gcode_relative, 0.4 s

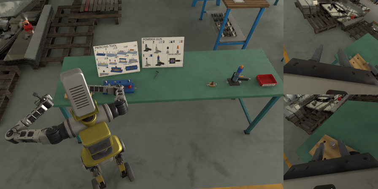R 625 -2 106, 80 30 -53, 35 -94 0, 44. L 483 278 247, 79 32 -53, 38 -92 0, 48. Base. Camera -721 5 1518, 55 -28 -79, -46 -89 -1

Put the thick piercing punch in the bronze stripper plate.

T1 G91 G1 X5.6 Y1.9 Z-7.6 A0.0 B0.0 C0.2 S43.7
